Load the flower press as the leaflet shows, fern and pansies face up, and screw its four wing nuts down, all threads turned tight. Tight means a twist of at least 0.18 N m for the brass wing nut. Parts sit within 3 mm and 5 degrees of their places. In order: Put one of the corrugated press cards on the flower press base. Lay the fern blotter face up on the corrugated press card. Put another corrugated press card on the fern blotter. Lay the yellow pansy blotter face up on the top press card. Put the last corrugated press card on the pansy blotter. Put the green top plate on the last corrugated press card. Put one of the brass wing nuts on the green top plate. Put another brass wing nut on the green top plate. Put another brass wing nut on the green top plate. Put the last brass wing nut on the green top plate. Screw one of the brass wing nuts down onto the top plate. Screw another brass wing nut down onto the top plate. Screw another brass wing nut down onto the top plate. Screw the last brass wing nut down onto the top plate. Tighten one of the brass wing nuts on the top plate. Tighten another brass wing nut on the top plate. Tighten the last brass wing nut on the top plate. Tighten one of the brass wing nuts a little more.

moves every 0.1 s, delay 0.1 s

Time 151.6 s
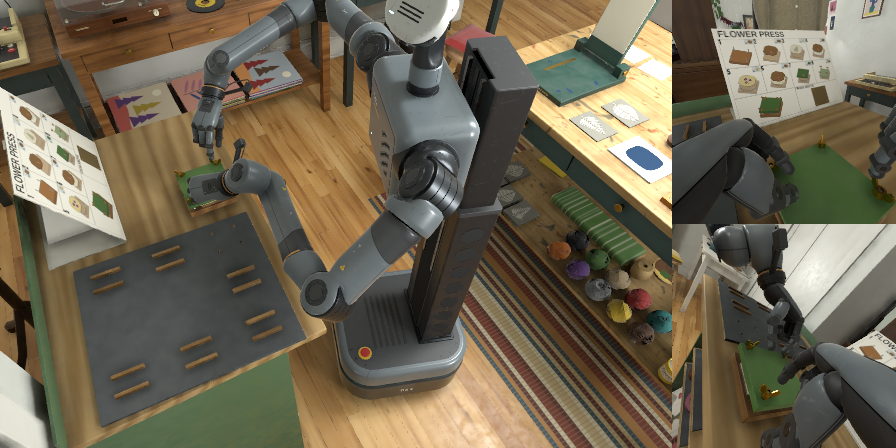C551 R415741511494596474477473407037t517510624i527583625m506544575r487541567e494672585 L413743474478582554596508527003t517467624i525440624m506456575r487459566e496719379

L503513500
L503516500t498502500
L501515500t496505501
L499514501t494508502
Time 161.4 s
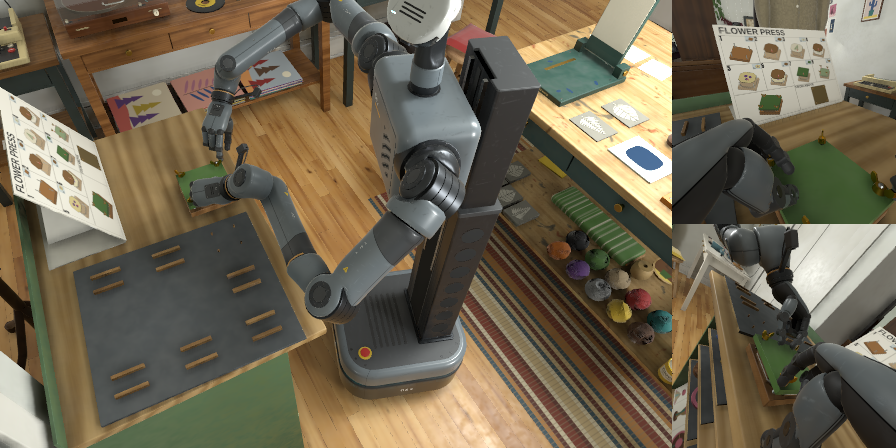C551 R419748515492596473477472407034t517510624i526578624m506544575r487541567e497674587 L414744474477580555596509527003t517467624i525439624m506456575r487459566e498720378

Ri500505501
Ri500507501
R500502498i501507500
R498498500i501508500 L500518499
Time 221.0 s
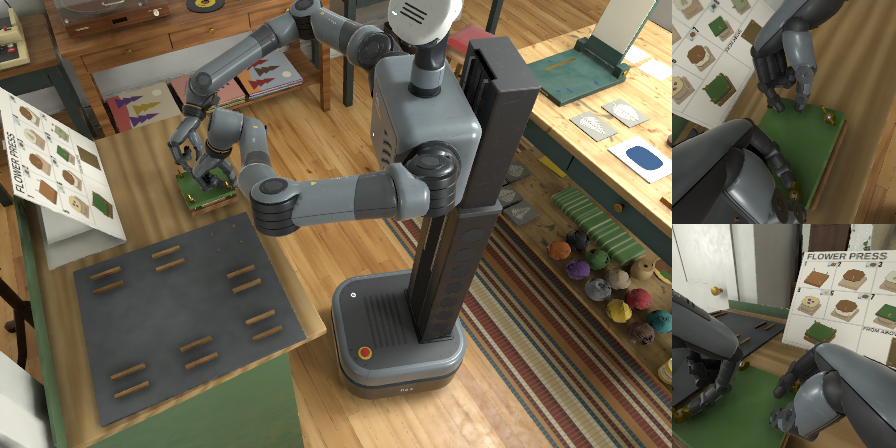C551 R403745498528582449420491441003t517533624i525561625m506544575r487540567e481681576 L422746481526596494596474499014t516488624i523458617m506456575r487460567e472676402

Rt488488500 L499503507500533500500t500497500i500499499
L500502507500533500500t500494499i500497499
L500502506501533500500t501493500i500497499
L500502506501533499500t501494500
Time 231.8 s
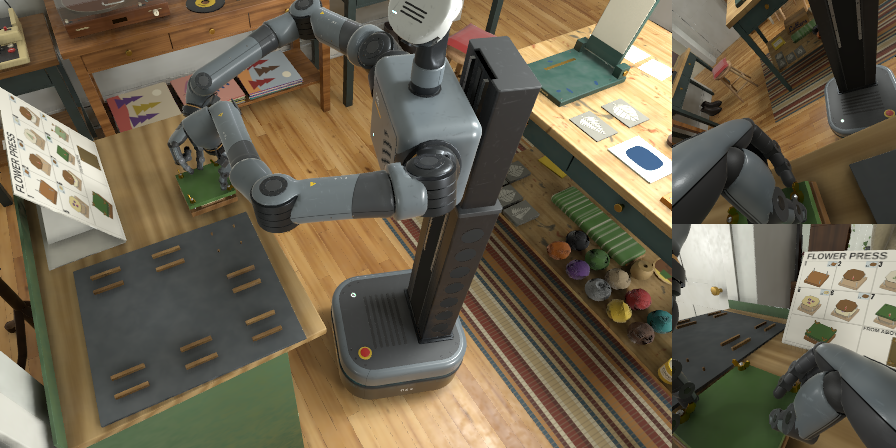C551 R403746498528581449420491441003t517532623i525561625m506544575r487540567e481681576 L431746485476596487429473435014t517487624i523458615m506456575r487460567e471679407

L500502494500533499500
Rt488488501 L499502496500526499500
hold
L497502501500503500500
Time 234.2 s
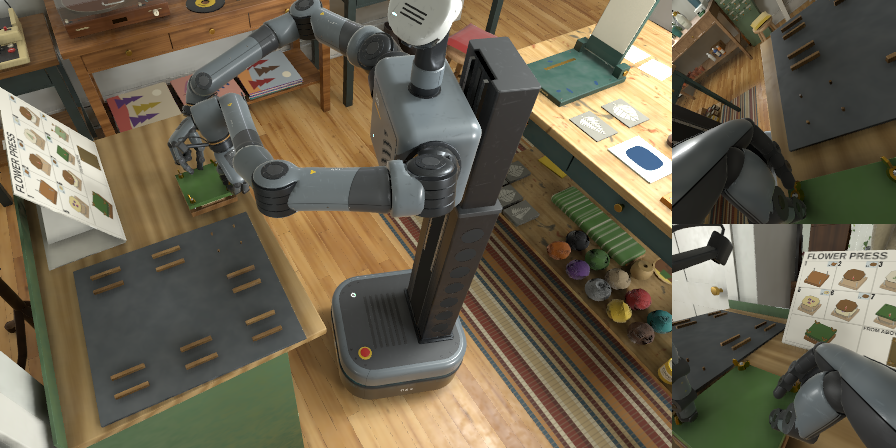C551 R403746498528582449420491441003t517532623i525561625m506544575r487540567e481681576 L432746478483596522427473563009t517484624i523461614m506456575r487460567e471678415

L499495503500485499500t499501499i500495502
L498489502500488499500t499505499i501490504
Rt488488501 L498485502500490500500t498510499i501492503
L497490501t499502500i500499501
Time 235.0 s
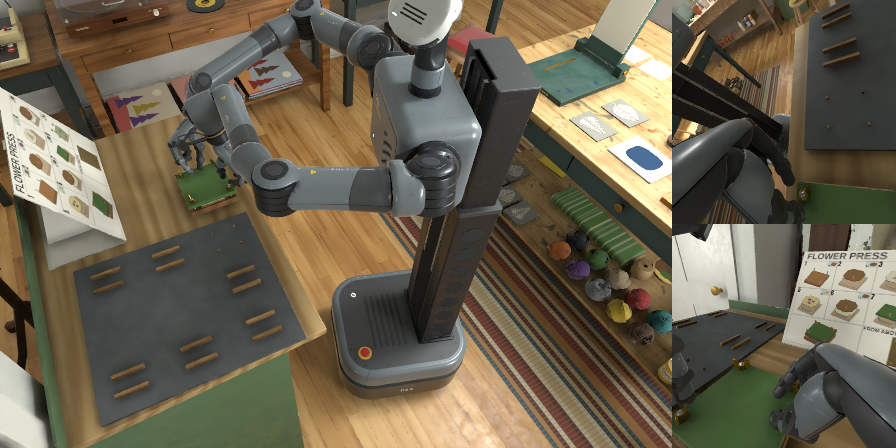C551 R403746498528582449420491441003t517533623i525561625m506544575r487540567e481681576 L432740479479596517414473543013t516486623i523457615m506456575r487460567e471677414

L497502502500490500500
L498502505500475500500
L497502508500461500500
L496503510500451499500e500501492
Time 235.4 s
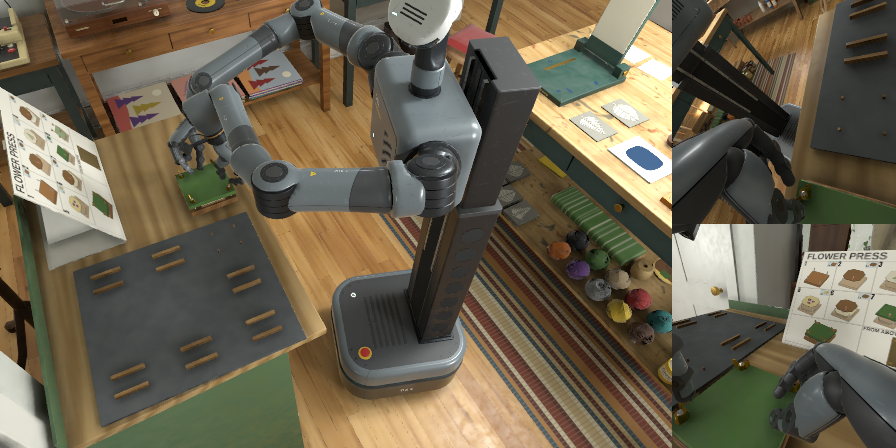C551 R403746498528582449420491441003t517533624i525561625m506544575r487540567e481681576 L432740480475596511406473521012t516485623i523457615m506456575r487460567e471677413

L495502511500446499500e500500489
L493501510500445500500e500498485
L491502509500445500500e501498483
Rt488487500 L490502508500444499500e501494483
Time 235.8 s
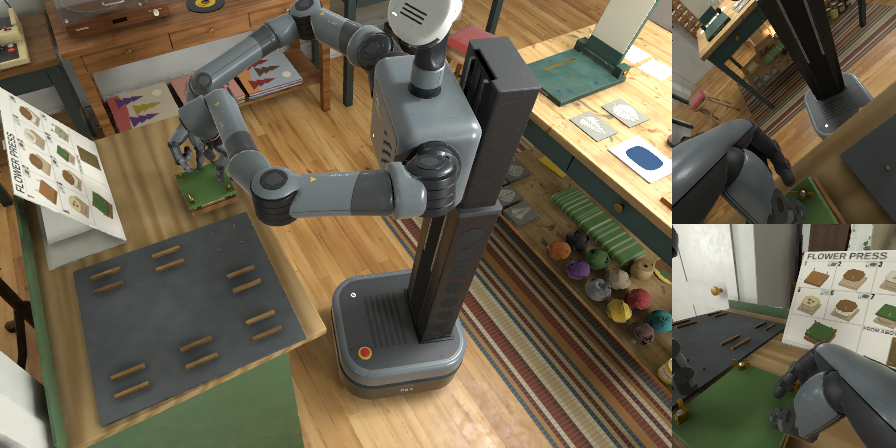C551 R403746498528581449420491441003t517533624i525561625m506544575r487540567e481681576 L431740484473596493414473457012t516485623i523457615m506456575r487460567e471677409

L488502506501444500500
L487502504500445500500
L487502502500445500500
L487502500500445500500e502484489
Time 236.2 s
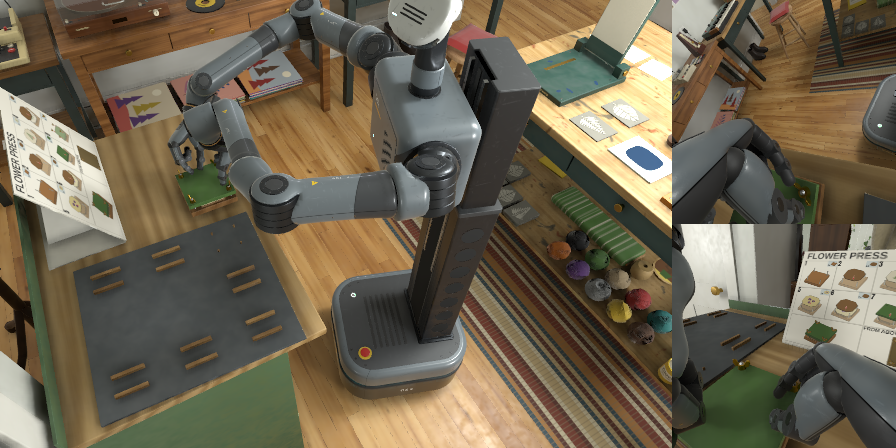C551 R403746498528582450420491441003t517532623i525561625m506544575r487540567e481681576 L428740486490596474483473405012t516485623i523457615m506456575r487460567e471675402

L487502498500445500500e502483492
L487502496500445500500e502485495
L489503495500447500500e501489499
Rt489488501 L491502494500450500500e500491503
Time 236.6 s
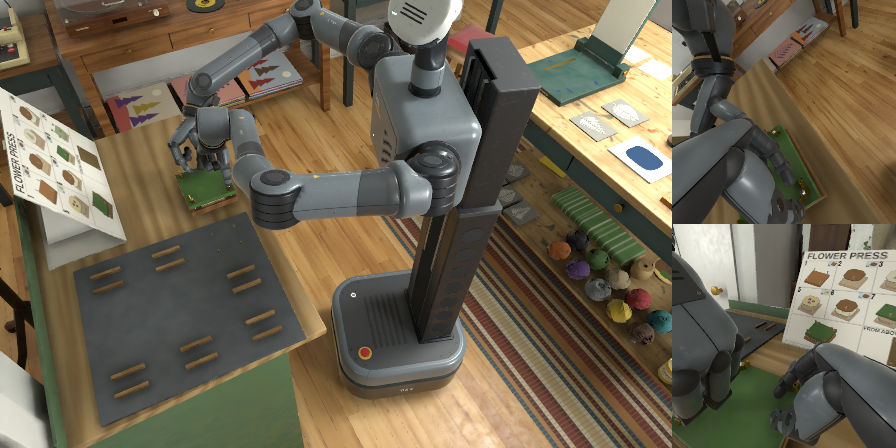C551 R403746498528581449420491441003t517532623i525561625m506544575r487540567e481681576 L424740484511596475557473422012t516485623i523457615m506456575r487460567e472668399

Rt489488502 L492502495500460501500e500494503
L494503497500472500500e500497503
L495503498500484500500
hold
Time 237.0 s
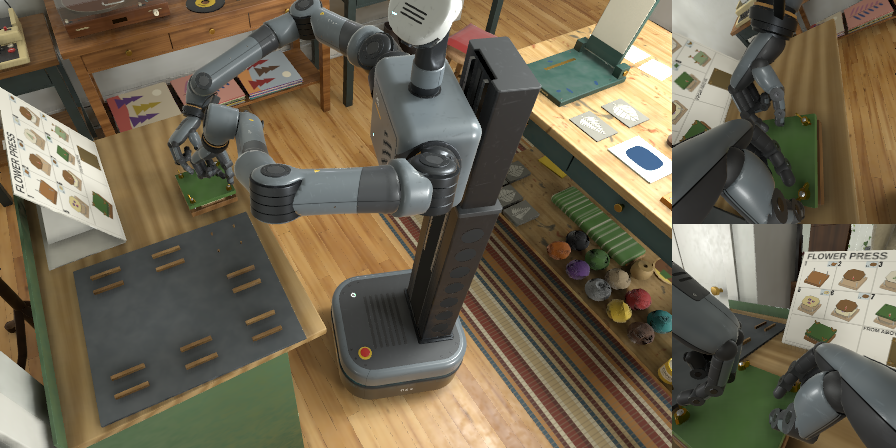C551 R403746498528582449420491441003t517533623i525561625m506544575r487540567e481681576 L423740483522596484588474461012t516485623i523457615m506456575r487460567e472666400

hold
hold
L498504501500501499500
L498506501500503499500
L498508500500504499500
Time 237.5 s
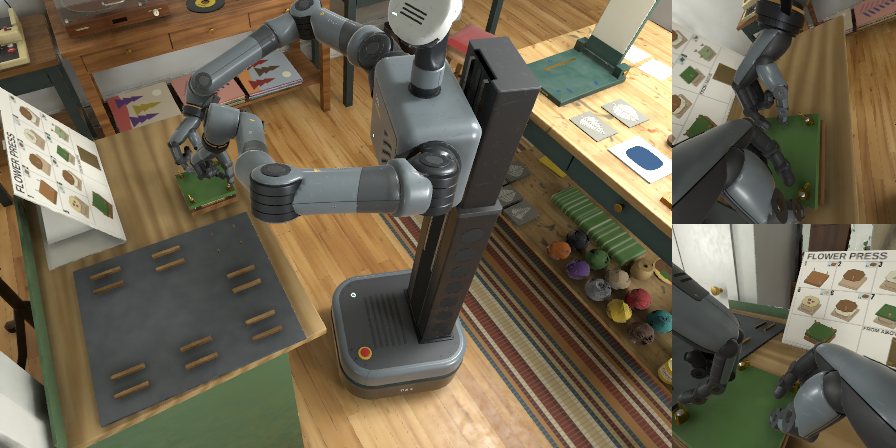C551 R403746498528582449420491441003t517533624i525561625m506544575r487540567e481681576 L423740483522596485589474463012t516485623i523457615m506456575r487460567e472666401

L497508500
Rt488487500 L497508501
L497508501500501500500
Rt488486500 L497508500500502500500
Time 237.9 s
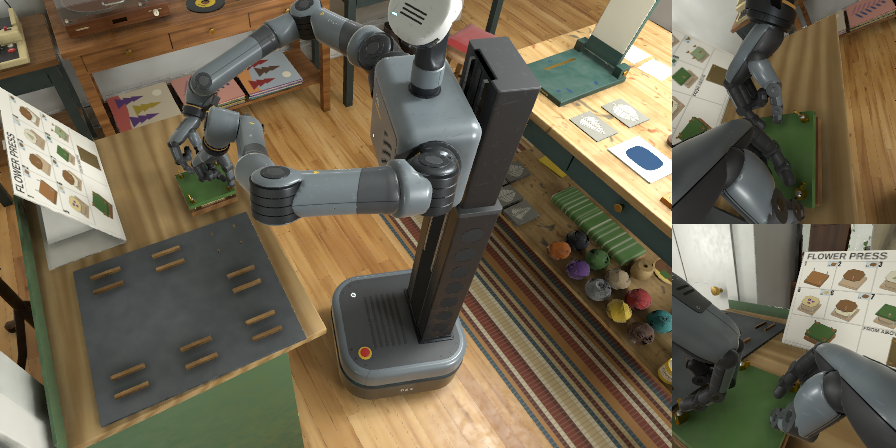C551 R403746498528582449420491441003t517533624i525561625m506544575r487540567e481681576 L423743483522596484588474460012t516485623i523457615m506456575r487460567e472667401

L498508500500502499500
L498508501500503499500
L498508502500505500500
Rt489487501 L498505504500515500500
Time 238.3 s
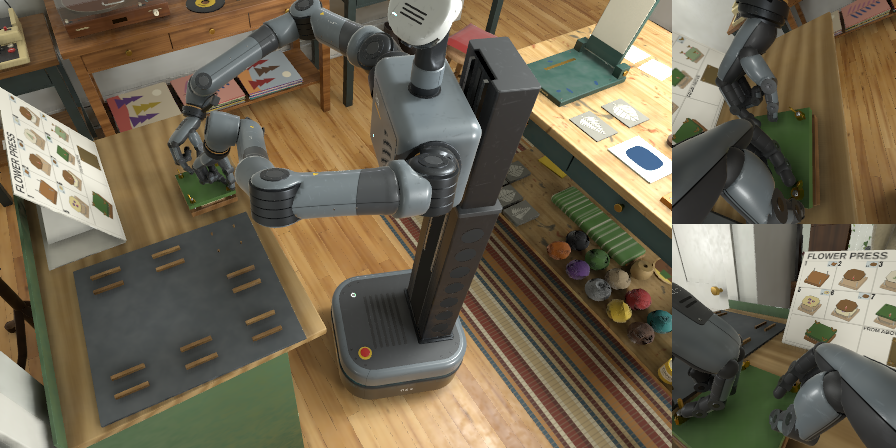C551 R403746498528582449420491441004t517532623i525561625m506544575r487540567e481681576 L423745483521596483586473457012t516485623i523457615m506456575r487460567e472669401

L500503505500527499500
L501502505500532499500e500501499
L501502505500533500500e500501500
Rt489488501 L502502505500533500500i500501500e500504500
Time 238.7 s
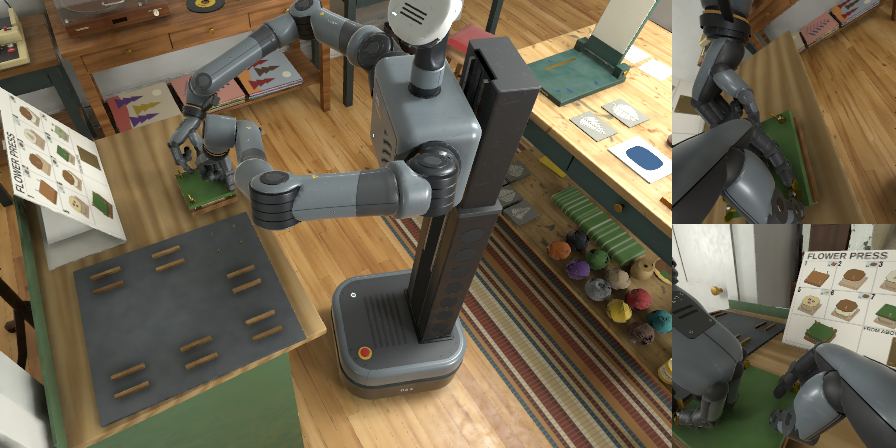C551 R403746498528582449420491441004t517532623i525561625m506544575r487540567e481681576 L424746484515596477567473431012t516485623i523457616m506456575r487460567e472670400

L503502504500533499500i500503499e500507500
L505502504500533499500t497499500i500504498e499506503
Rt488488502 L506503503500532499500t494498501i499506497
Rt488489502 L498501500500496499500t492495501i499508496
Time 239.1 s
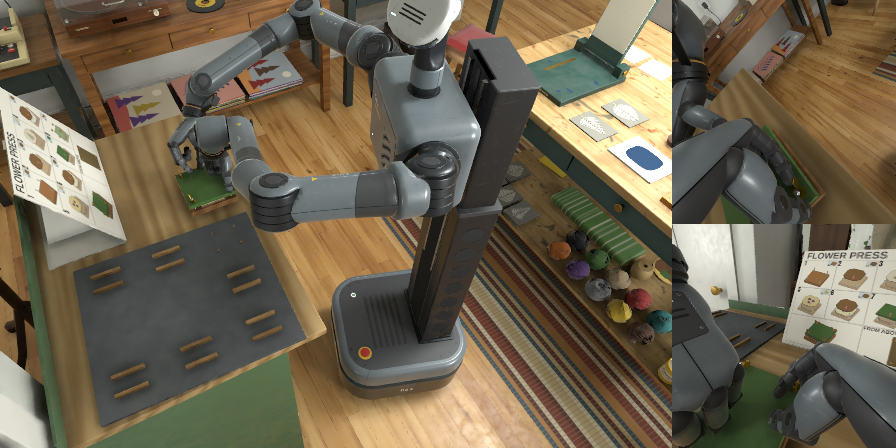C551 R402746498528581449420492441004t517532623i525561625m506544575r487540567e481681576 L424746485501596473528473408016t524488624i523456617m506456575r487460567e472672401

Lt489493501i499509494
Li499510493
Rt487488500 L498502500
Lt492495497i500502497
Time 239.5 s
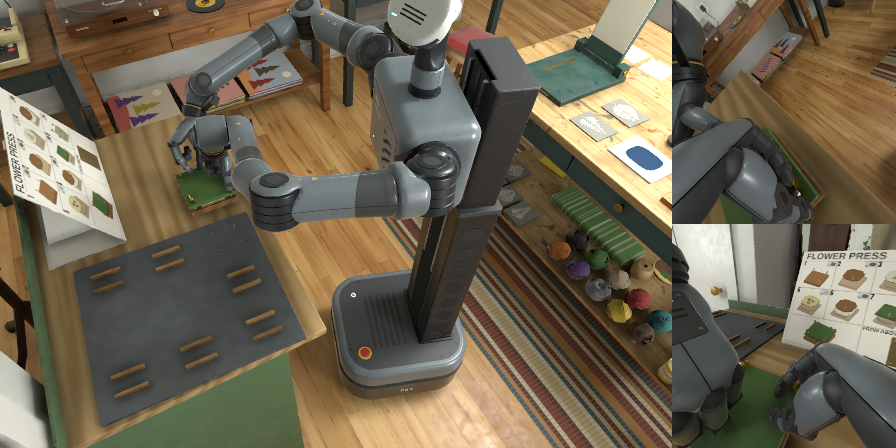C551 R402746498528582449420491441003t518533624i525561625m506544575r487540567e481681576 L424746485503596473532474409016t524489625i523456617m506456575r487460567e472671401

L498501500500498500500t492495496
L497502498500482500500
L495502497500465499500t493494497i500504496
Rt487488500 L494499497500462499500t495493499i499506496
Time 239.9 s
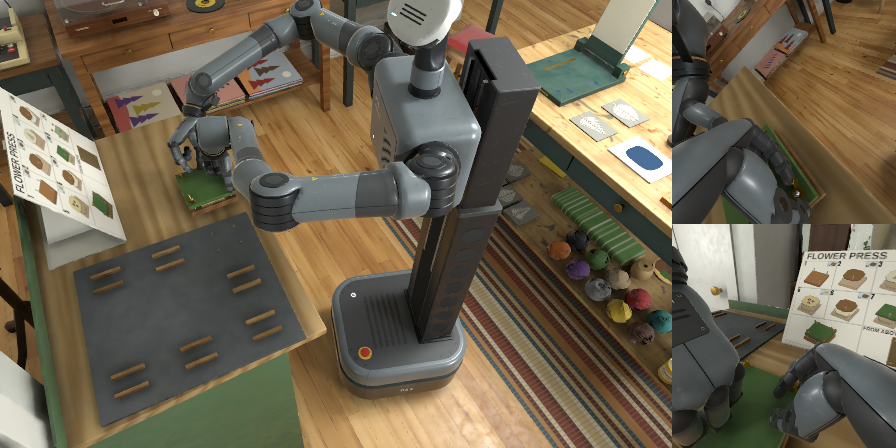C551 R402746498528581449420492441003t517532624i525561625m506544575r487540567e481681576 L424746485505596473542474413015t521488623i523456615m506456575r487460567e472671400

L494495497500469499500t498493501i500507497
L495489498499479500500e501487501
L496485499499487500500t499502502i500499502
L497489500t498505502i500496503
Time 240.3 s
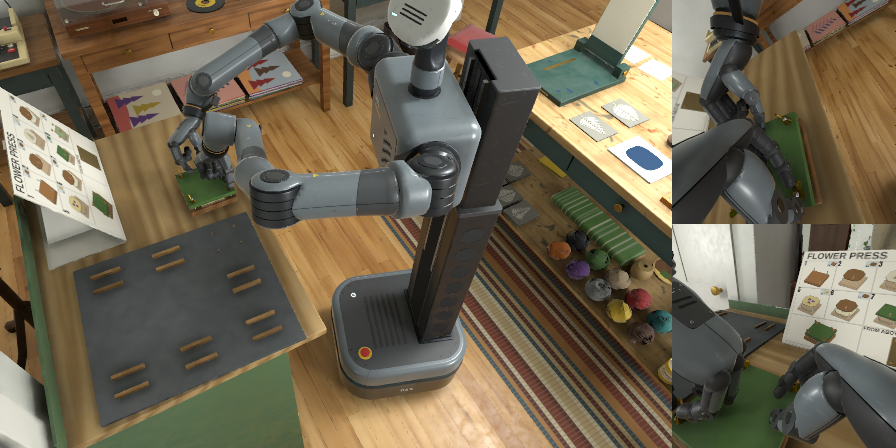C551 R403746498528581449420492441003t517532623i525561625m506544575r487540567e481681576 L423744484517596479576473440007t517481623i523461613m506456575r487460567e472668400

L497497499500498499500t499504501i500496503
hold
Lt500499499i500500499
hold
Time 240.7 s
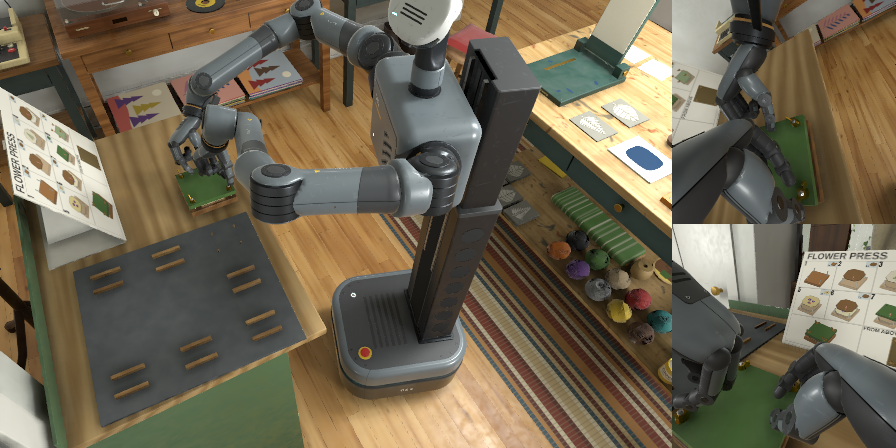C551 R403746498528581449420491441003t517533623i525561625m506544575r487540567e481681576 L424740483519596480579473445012t516485624i523457616m506456575r487460567e472665400

R501516501 L496500500501499500500t501488500i501481509
R500510501t487487501 L494494498504495500500
R498503501 L492489495509488500500
R498496502 L488492490518477500500t500491500
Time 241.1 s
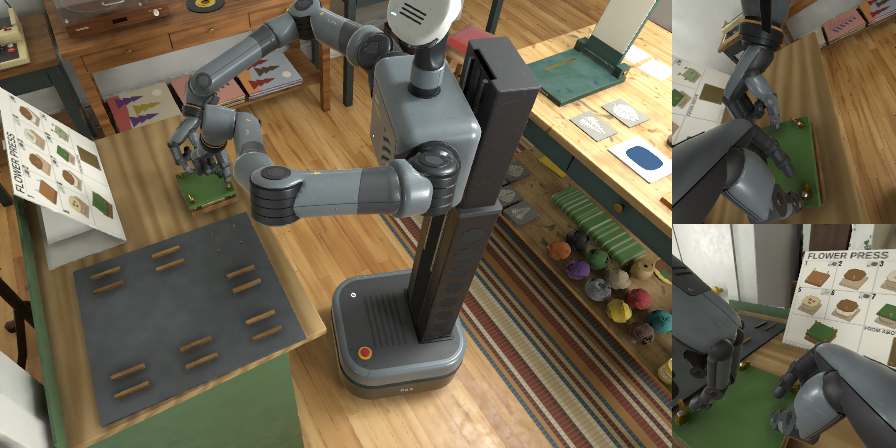C551 R403745497529581450420492441004t515531623i525561625m506544575r487540567e481681576 L422738483519597485582476448010t517475624i525441624m506456575r487460567e473665399

R499490502t491490500 L486497486526467502500t501492498i500504499m500500499
R500485501t496494500 L487500484529463505500t500496499i500500501m500501500
R500482499500497501500t506504500 L490501484529463508500i500499500m500501500
R499488498503485502500t510510500 L493502486527464512500m500500501
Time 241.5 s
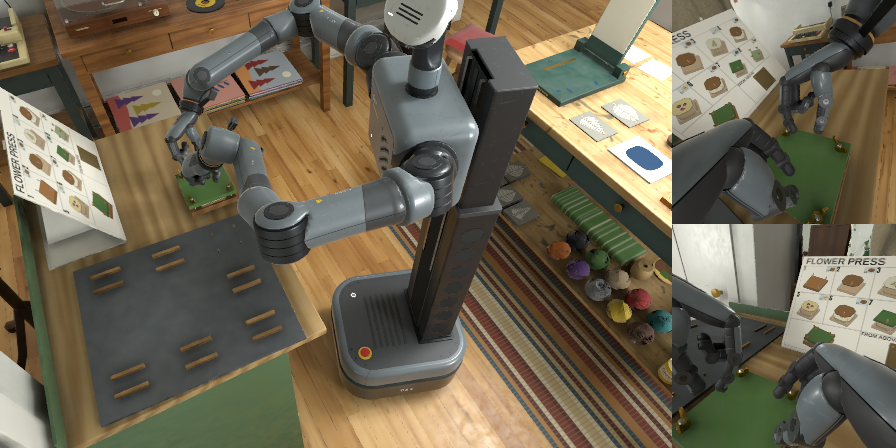C551 R402740498529582450420492440015t506521624i525561625m506544575r487540567e482679577 L416736479511595529599493486003t517468623i525441625m506457575r487460567e477671383

R497496496507472503500t510510499e474508475 L494504489523467514500t500500501i500499500
R496501494509461504500t506507499e463510460 L495511493515478510500m500499500
R495500493510454507500e459510448 L496518496508489505500
R497500493510450509500e462505441 L498519499
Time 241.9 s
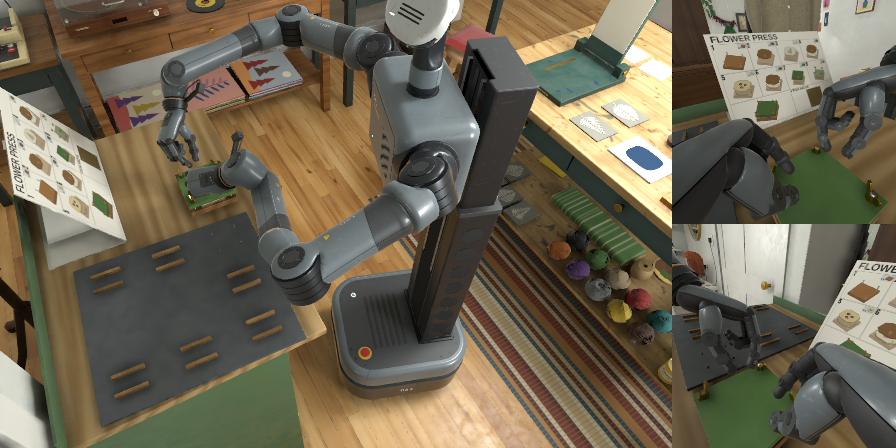C551 R401739497542587475454496411005t516531624i525561625m506544575r487540567e472681568 L413739475480583553597507525005t517468624i525439625m506456575r487460567e484690374

R499499493509449511500e468499439 L501518500
R500499493507449512500e474496440 L503516500
R501499494505449513500e484494451 L503515500
R501500496503449514500e490495464 L504516501t499501500
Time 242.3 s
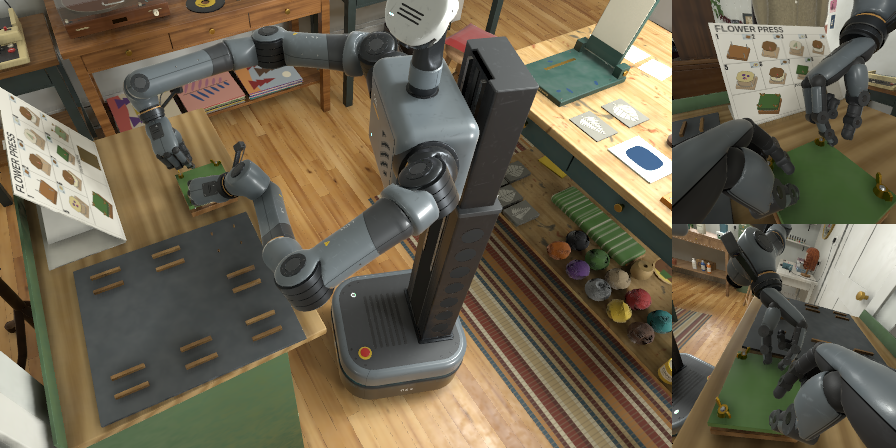C551 R400738496530594513527505404004t516531623i525561625m506544575r487540567e459682543 L413745475478581554596508527003t518467623i525439625m506456575r487460567e485696374

R499501497500449514500e495495478 L503518502
R498502499497449513500 L501518502t495505501
R497502500495449512500 Lt493508502
R497502502493450510500 L498515502t491511503
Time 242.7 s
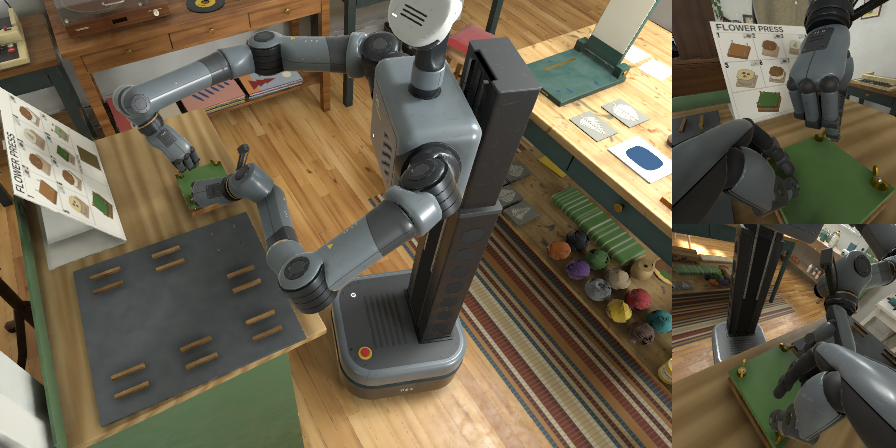C551 R400738494499597522579514440004t516531623i525561625m506544575r487540567e456680533 L415746475478581555596508527000t522461621i525439625m506456575r487460567e486698374

R497503502491451508500e503497513 Lt490513503
R496503501490454506500 L499515500t489514503
R496505500491460505500 L499515500t488516503
R496510501494474502500 Lt487517503
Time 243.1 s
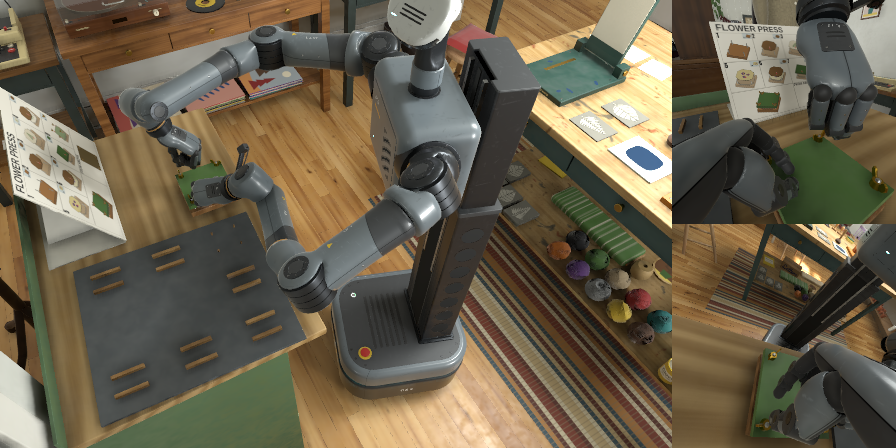C551 R399738494476597497597524511004t516531623i525561625m506544575r487540567e457679538 L414746475478581555596508527000t522461621i525439625m506456575r487460567e486698374

R496512500497487501500 Lt486519503
R497510500 L499516500t486520503
Lt486521503
Lt485522503
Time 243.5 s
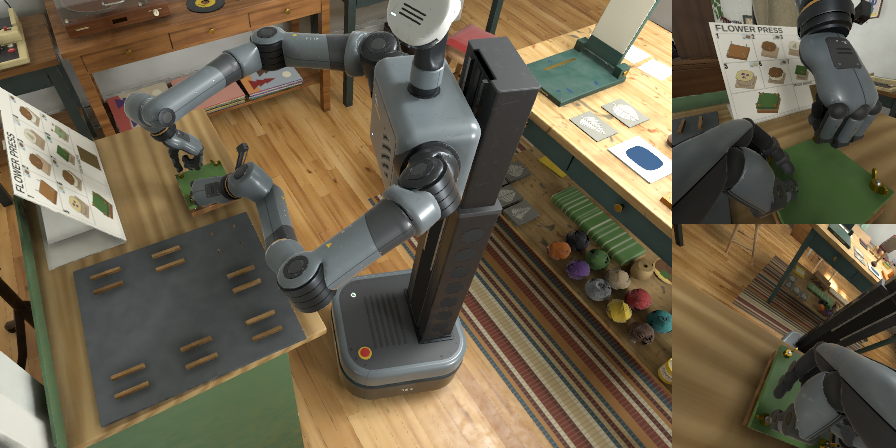C551 R398742494476596489593527527004t516531623i525561625m506544575r487540567e458681540 L414745475478580555596509527000t520462622i525439625m506456575r487460567e486698374

Lt484523503
Lt484524502
Lt484524502
Lt484525501
R498501499 Lt483526501
